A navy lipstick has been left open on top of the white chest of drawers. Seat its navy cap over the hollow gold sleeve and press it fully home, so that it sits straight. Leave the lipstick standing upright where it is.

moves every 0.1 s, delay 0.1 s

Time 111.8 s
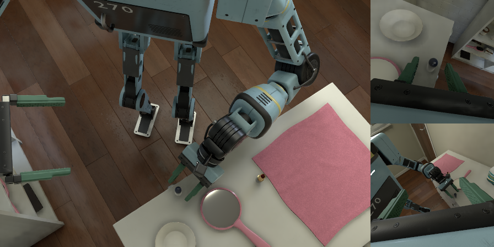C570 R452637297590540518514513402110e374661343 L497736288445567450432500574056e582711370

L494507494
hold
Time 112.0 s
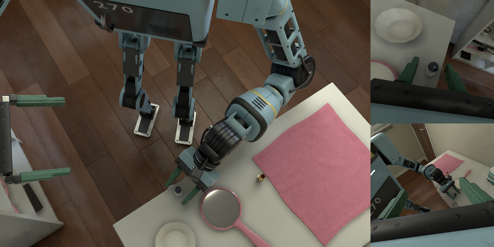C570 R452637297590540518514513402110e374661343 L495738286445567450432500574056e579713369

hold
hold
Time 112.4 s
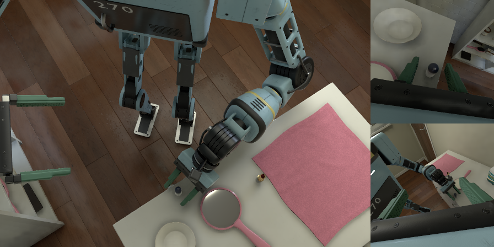C570 R452637297590540518514513402110e374661343 L494738286445567450432500574056e578713368

L500501500500499500460
L500501500500499500460
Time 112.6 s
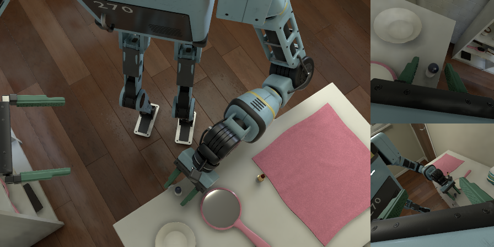C570 R452637297590540518514513402110e374661343 L494738286445567449432500574055e578713368

L500500500500500500460
L500499500500500500465
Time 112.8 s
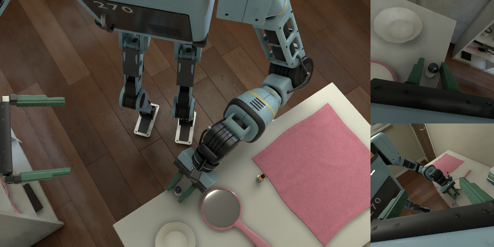C570 R452637297590540518514513402110e374661343 L494738286446567449432500573027e578713369

hold
L500500500
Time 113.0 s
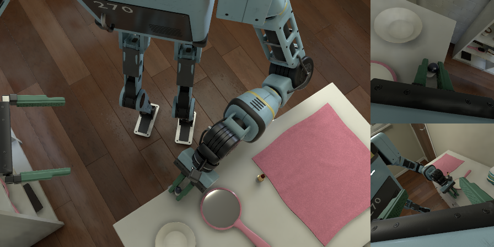C570 R452637297590540518514513402110e374661343 L494738286446567449432500573019e578713369

hold
hold
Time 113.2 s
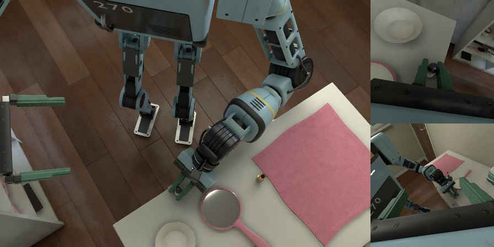C570 R452637297590540518514513402110e374661343 L494738286446567449432500573019e578713369

L501491500
L503481500
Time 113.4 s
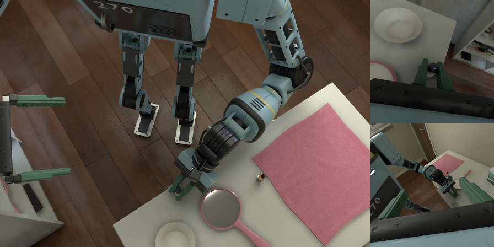C570 R452637297590540518514513402110e374661343 L494738286446567449432500573019e578713369

L510473500500498500500
L519470501500494500500
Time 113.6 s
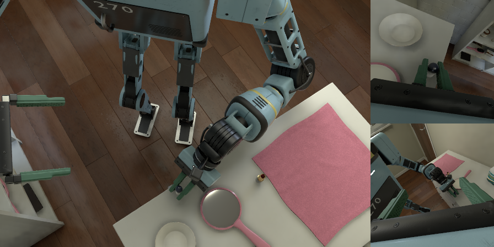C570 R452637297590540518514513402110e374661343 L496733286446567449431500573019e579713368

L531471502500492500500
L541475503500491500500
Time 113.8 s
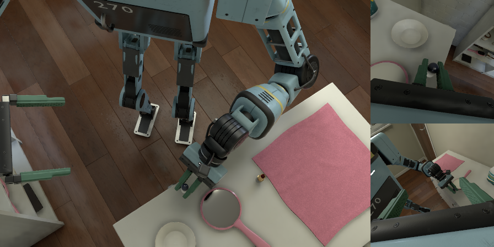C570 R452637297590540518514513402110e374661343 L501726286449567446428500569019e581711368

L547482503500490500500
L550488503500490500500e530479522
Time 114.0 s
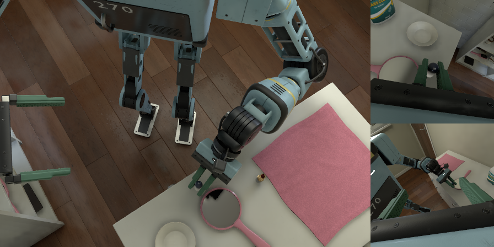C570 R452637297590540518514513402110e374661343 L511721286453567442423500564019e587708370

L551494503500490500500e529478525
L551497503500490500500
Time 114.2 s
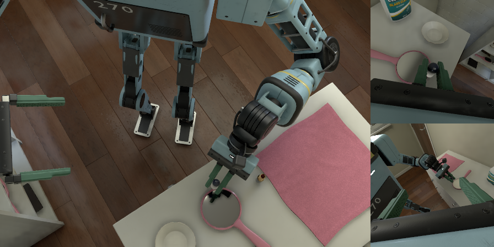C570 R452637297590540518514513402110e374661343 L522719287457567439418500557019e593703375

L550500502500490500500
L548501502500491499500
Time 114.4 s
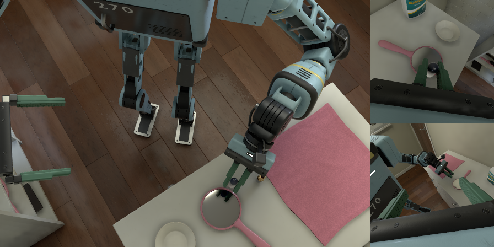C570 R452637297590540518514513402110e374661343 L533719287462567436414500551019e599699381

L541504502500492499500
L532504501499494500500
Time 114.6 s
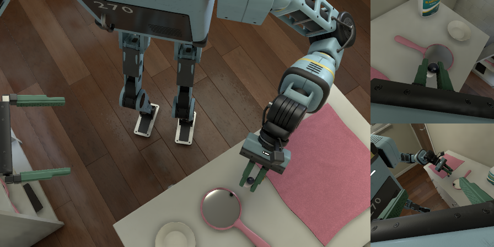C570 R452637297590540518514513402110e374661343 L544719288466567434411500545019e602695387

L523503501500496500500
L515502501
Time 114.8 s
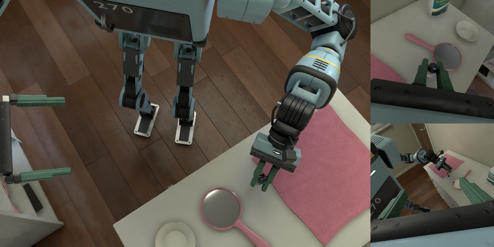C570 R452637297590540518514513402110e374661343 L550720288469566432409500542019e603694392

L507501500
hold
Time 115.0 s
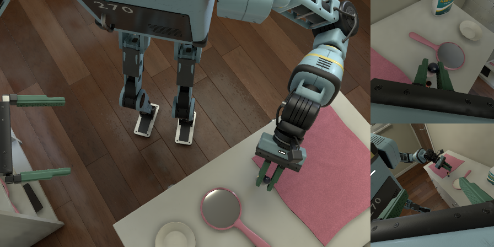C570 R452637297590540518514513402110e374661343 L553720288470567432409500541019e604693393

L500500500
hold
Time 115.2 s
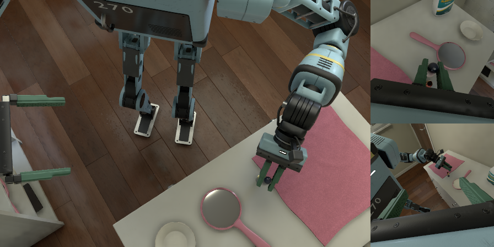C570 R452637297590540518514513402110e374661343 L553720288470567432409500541019e604693393

hold
L501502507
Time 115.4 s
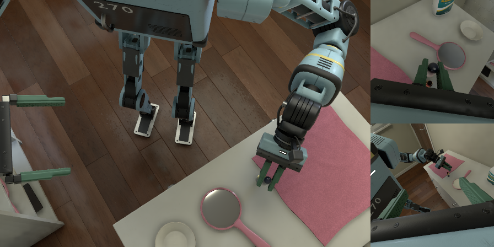C570 R452637297590540518514513402110e374661343 L553720288470567432409500541019e604693393

L501504514e500496516
L501505514
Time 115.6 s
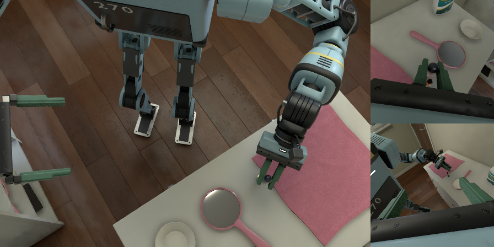C570 R452637297590540518514513402110e374661343 L553721290470567432409500541019e604693395

L501505509
L501506504
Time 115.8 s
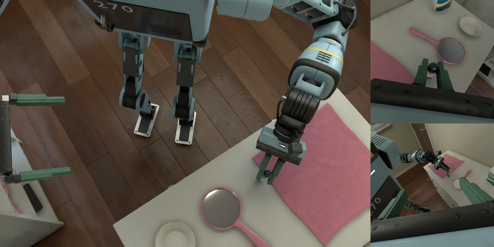C570 R452637297590540518514513402110e374661343 L554722293470567432409500541019e604692398

L500505501
hold
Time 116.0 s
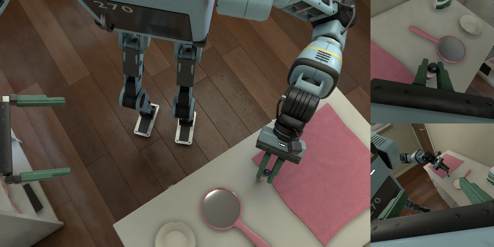C570 R452637297590540518514513402110e374661343 L554723293470567432409500541019e604692400

L500501500
hold
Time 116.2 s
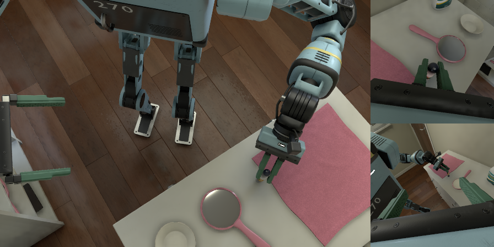C570 R452637297590540518514513402110e374661343 L554724294470567432409500541019e603692400

hold
hold
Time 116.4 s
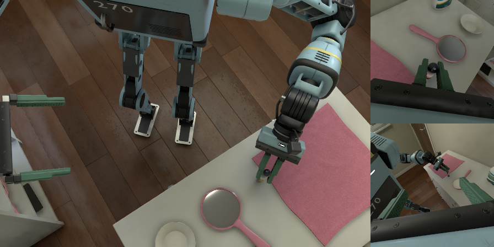C570 R452637297590540518514513402110e374661343 L554724293470567432409500541019e603692400

hold
L500501500
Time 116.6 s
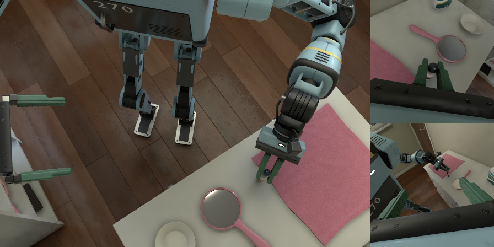C570 R452637297590540518514513402110e374661343 L554724293470567432409500541019e603692400

L500502500
L500503500
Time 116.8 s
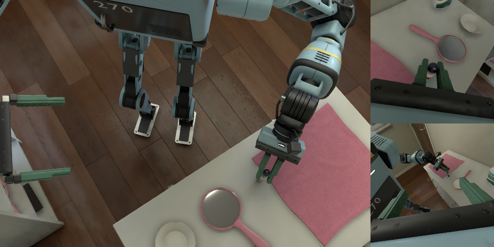C570 R452637297590540518514513402110e374661343 L554724293470567432409500541019e603692400

L500504500
L500504500
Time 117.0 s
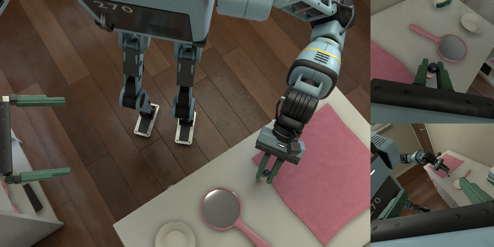C570 R452637297590540518514513402110e374661343 L554725293470567432409500541019e603692400

hold
hold
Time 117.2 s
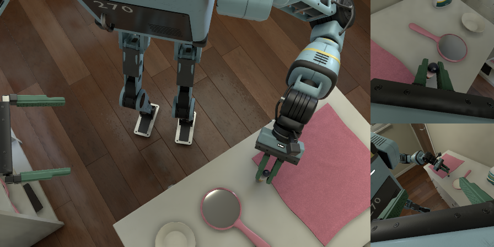C570 R452637297590540518514513402110e374661343 L554726293470567432409500541019e603693400

hold
L500503500
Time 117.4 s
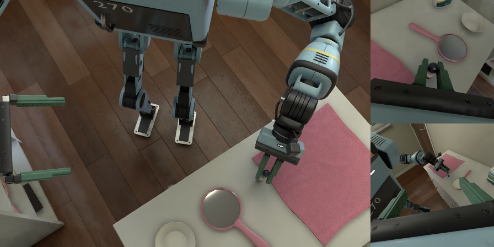C570 R452637297590540518514513402110e374661343 L554726293470567432409500541019e603693400

L500507500499500500500
L500509500
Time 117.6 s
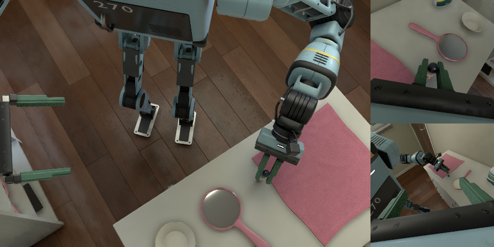C570 R452637297590540518514513402110e374661343 L554727293470566432409500541019e602693401

L500510500
L500508500
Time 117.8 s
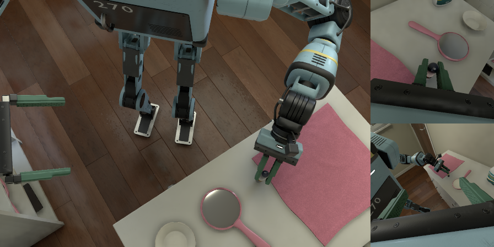C570 R452637297590540518514513402110e374661343 L554729294470566432409500541019e602694401

L500507500
L500507500
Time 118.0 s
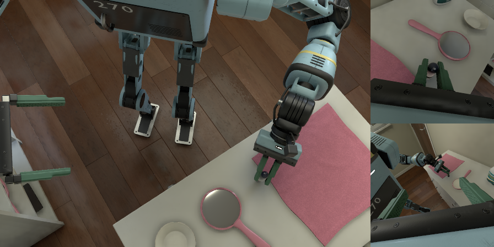C570 R452637297590540518514513402110e374661343 L554731293470566432409500541019e601694402

L500505500
L501507500
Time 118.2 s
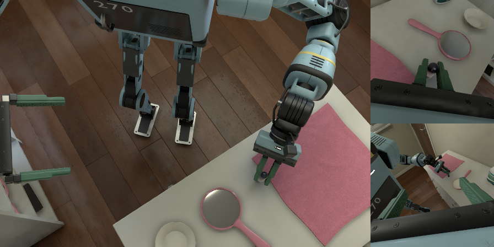C570 R452637297590540518514513402110e374661343 L554731293470566431409501541019e601695402

L501508500
hold
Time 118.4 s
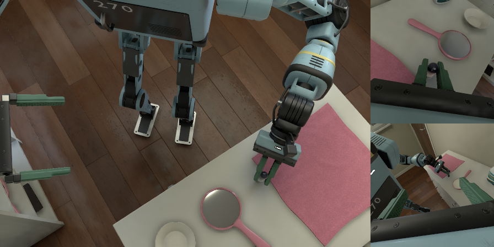C570 R452637297590540518514513402110e374661343 L554731293470566431409501541019e601695402

hold
L501504500
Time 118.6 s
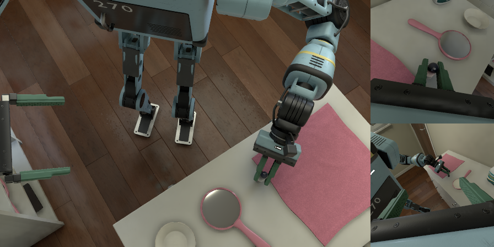C570 R452637297590540518514513402110e374661343 L554731293470566431409501541019e601695402

L501500500
L500498500
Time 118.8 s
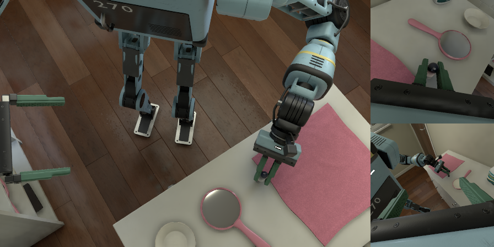C570 R452637297590540518514513402110e374661343 L554731294470566431409501541019e601695402

L500497499
L500497500
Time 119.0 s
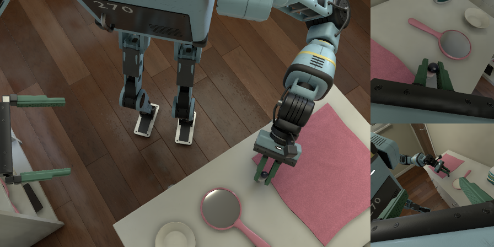C570 R452637297590540518514513402110e374661343 L554731293470566432409500541019e601695402

hold
hold
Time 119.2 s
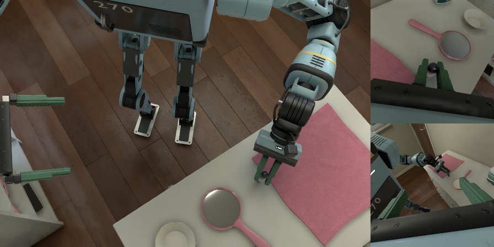C570 R452637297590540518514513402110e374661343 L554730294470566432409501541019e601694402

hold
L500501500
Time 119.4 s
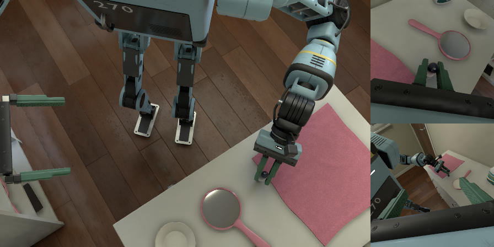C570 R452637297590540518514513402110e374661343 L554730294470566432409501541019e601694402

L500502500
L500503500
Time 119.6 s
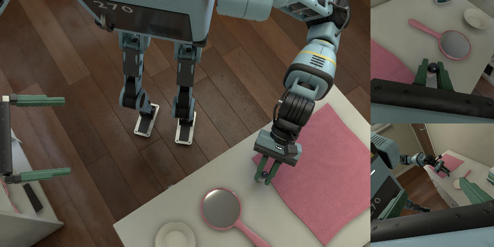C570 R452637297590540518514513402110e374661343 L554730294470566432409500541019e601694402

hold
L500501500
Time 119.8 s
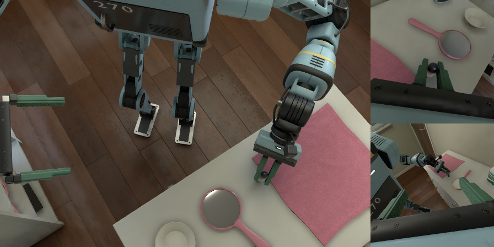C570 R452637297590540518514513402110e374661343 L554731294470566432409500541019e601695402

hold
hold
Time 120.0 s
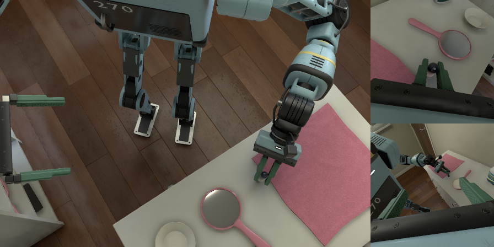C570 R452637297590540518514513402110e374661343 L554731294470566432409500541019e601695402

L500501500500500500537
hold
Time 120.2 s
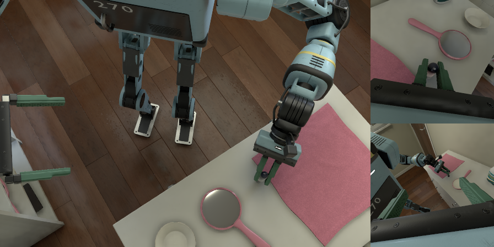C570 R452637297590540518514513402110e374661343 L554731294470566432409500541020e601695402

hold
hold
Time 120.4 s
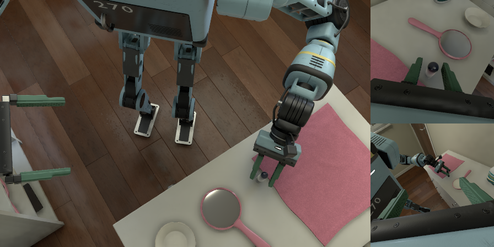C570 R452637297590540518514513402110e374661343 L554731294470566432409500541056e601695402

hold
hold
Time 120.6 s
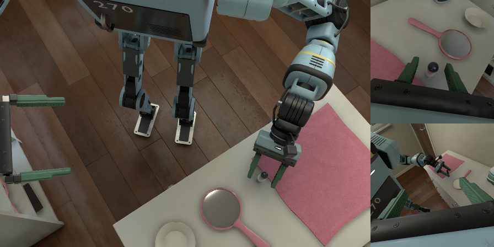C570 R452637297590540518514513402110e374661343 L554731294470566432409500541056e601695402

L500495500
L501487501
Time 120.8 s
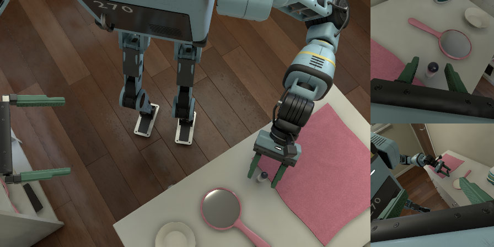C570 R452637297590540518514513402110e374661343 L554731294470566432409500541056e601695402

L502478503e510489499
L504470504
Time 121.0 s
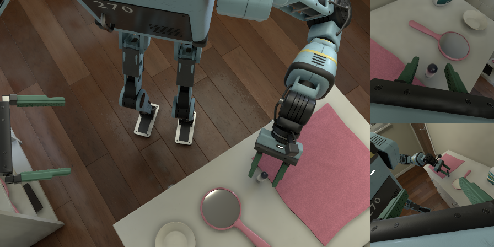C570 R452637297590540518514513402110e374661343 L554726294470566431409501541056e603692402

L508465506
L513462508
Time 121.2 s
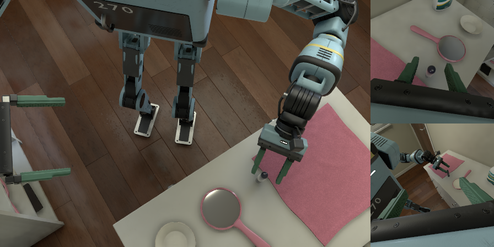C570 R452637297590540518514513402110e374661343 L556718295470566431409501541056e605689402

L518466509
L522472509
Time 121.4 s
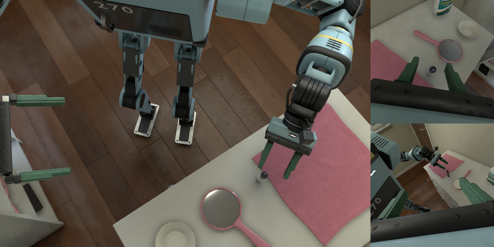C570 R452637297590540518514513402110e374661343 L559712297470566431409500541056e607687403

L522480509
L520488507
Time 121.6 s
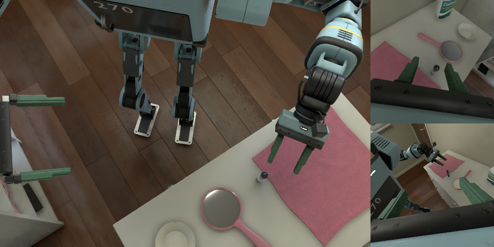C570 R452637297590540518514513402110e374661343 L564706299470566431409500541056e608683406

L515494504
L507497502
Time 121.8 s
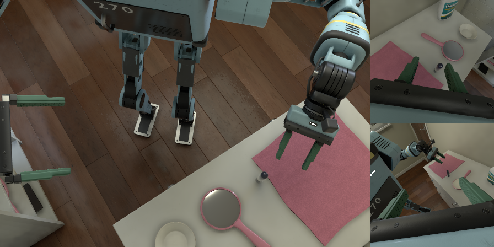C570 R452637297590540518514513402110e374661343 L568704300470566431409500540056e608682409

hold
hold
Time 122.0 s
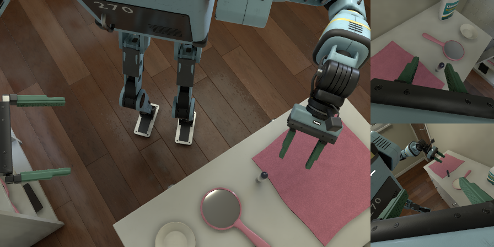C570 R452637297590540518514513402110e374661343 L569704300470566431409500541056e608681410

hold
hold
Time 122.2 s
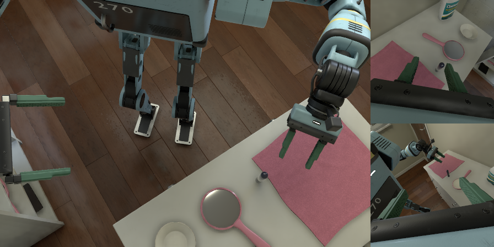C570 R452637297590540518514513402110e374661343 L569704300470566431409500540056e608681410

hold
hold
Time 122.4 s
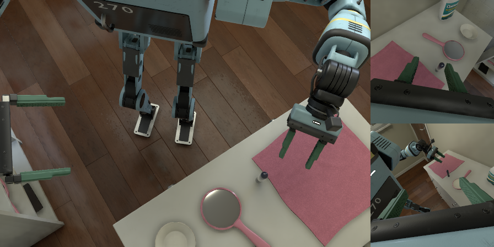C570 R452637297590540518514513402110e374661343 L569704300470566431409500540056e608681410

hold
hold
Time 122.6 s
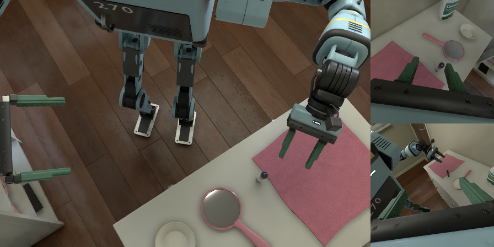C570 R452637297590540518514513402110e374661343 L569704300470566431409500540056e608682410

hold
hold
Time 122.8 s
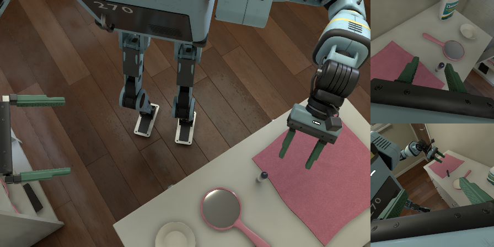C570 R452637297590540518514513402110e374661343 L569704300470566431409500540056e608682410

hold
hold
